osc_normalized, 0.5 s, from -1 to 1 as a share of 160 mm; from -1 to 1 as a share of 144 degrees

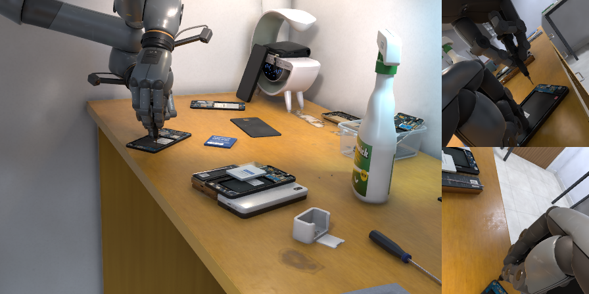R 510 -130 69, 1 0 -100, -71 -71 -1, 0, tips 20 40 122, 24 52 124, 6 56 124, -14 43 56. L 548 -54 16, 0 -47 -88, 1 88 -47, 0, tips 23 -44 81, 23 -39 120, 6 -44 75, -13 -40 67. Base. Camera 20 -1060 377, 54 78 -32, 83 -56 4

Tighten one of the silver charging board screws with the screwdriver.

[0.000, 0.000, 0.000, 0.000, 0.000, 0.000, 1.00, 0.000, 0.000, 0.000, 0.000, 0.000, 0.000, 0.000, 0.000, 0.000, 0.000, 0.000, 0.000, 0.000, 0.000, 0.000, 0.000, 0.000, 0.000, 1.00, 0.000, 0.000, 0.000, 0.000, 0.000, 0.000, 0.000, 0.000, 0.000, 0.000, 0.000, 0.000, 0.000, 0.000, 0.000]
